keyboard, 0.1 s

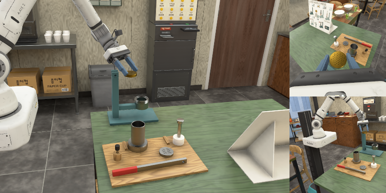R -50 388 1125, 62 62 -48, -61 0 -79, 56. Base. Camera 1465, 1 41 91, 100 -3 0

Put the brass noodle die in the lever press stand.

> d5 f1 w22 x10
